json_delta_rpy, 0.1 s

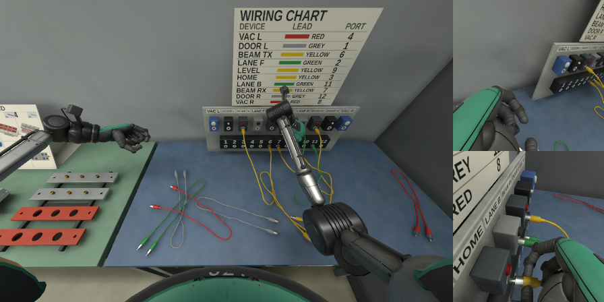R 599 -267 171, 50 2 -86, -14 -99 -10, 1, tips 17 34 107, 24 55 108, 6 45 63, -10 43 56, -22 42 50. L 481 290 217, -22 -73 -65, -97 24 5, 11, tips 17 -28 106, 17 -66 108, 6 -43 74, -10 -40 66, -22 -39 60. Base. Head 0 45. Camera 89 0 595, 70 0 -72, 0 -100 0

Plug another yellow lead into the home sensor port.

{"right": {"position": {"x": 0.7, "y": 0.1, "z": -0.3}, "grip": 0.00}}
